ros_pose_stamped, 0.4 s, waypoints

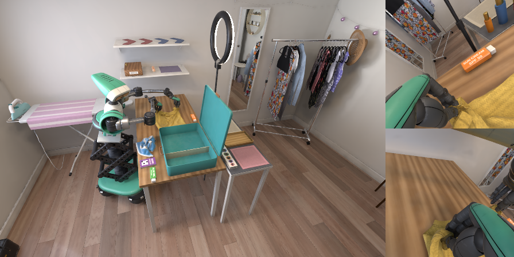R 454 267 905, -14 21 -97, 75 66 4, 0, tips 10 44 121, 20 53 125, 2 53 128, -13 47 121, -27 49 109. L 687 278 902, 0 -1 -100, -100 -5 0, 0, tips 17 -41 125, 24 -53 127, 8 -51 126, -13 -47 121, -28 -49 109. Base. Camera 339 -1525 1895, 23 78 -58, 96 -27 2
right_pose: {position: {x: 0.4535, y: 0.2666, z: 0.9053}, orientation: {x: -0.404, y: -0.906, z: -0.069, w: 0.107}}
right_gripper: {position: 0.0000}
right_thumb: {thumb_x: 0.0101, thumb_y: 0.0438, thumb_z: 0.1209}
right_index: {index_x: 0.0203, index_y: 0.0531, index_z: 0.1248}
right_middle: {middle_x: 0.0018, middle_y: 0.0527, middle_z: 0.1279}
right_ring: {ring_x: -0.0129, ring_y: 0.0470, ring_z: 0.1213}
right_little: {little_x: -0.0274, little_y: 0.0492, little_z: 0.1092}
left_pose: {position: {x: 0.6870, y: 0.2775, z: 0.9017}, orientation: {x: 0.726, y: -0.688, z: 0.004, w: 0.000}}
left_gripper: {position: 0.0000}
left_thumb: {thumb_x: 0.0166, thumb_y: -0.0411, thumb_z: 0.1245}
left_index: {index_x: 0.0240, index_y: -0.0535, index_z: 0.1267}
left_middle: {middle_x: 0.0078, middle_y: -0.0512, middle_z: 0.1262}
left_ring: {ring_x: -0.0127, ring_y: -0.0471, ring_z: 0.1213}
left_little: {little_x: -0.0278, little_y: -0.0493, little_z: 0.1093}
base: {forward: 0.0000, left: 0.0000, turn_left: 0.000}

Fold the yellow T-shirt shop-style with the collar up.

right_pose: {position: {x: 0.4603, y: 0.2277, z: 0.9589}, orientation: {x: -0.437, y: -0.895, z: -0.054, w: 0.073}}
right_thumb: {thumb_x: 0.0195, thumb_y: 0.0738, thumb_z: 0.1040}
right_index: {index_x: 0.0195, index_y: 0.0331, index_z: 0.1150}
right_middle: {middle_x: 0.0057, middle_y: 0.0349, middle_z: 0.1179}
right_little: {little_x: -0.0273, little_y: 0.0491, little_z: 0.1092}
left_pose: {position: {x: 0.6872, y: 0.2354, z: 0.9542}, orientation: {x: 0.708, y: -0.706, z: 0.007, w: -0.004}}
left_gripper: {position: 0.0002}
left_thumb: {thumb_x: 0.0202, thumb_y: -0.0808, thumb_z: 0.1016}
left_index: {index_x: 0.0181, index_y: -0.0269, index_z: 0.1142}
left_middle: {middle_x: 0.0055, middle_y: -0.0385, middle_z: 0.1185}
left_ring: {ring_x: -0.0126, ring_y: -0.0475, ring_z: 0.1220}
left_little: {little_x: -0.0278, little_y: -0.0499, little_z: 0.1092}
base: {forward: 0.0001, left: 0.0000, turn_left: 0.000}
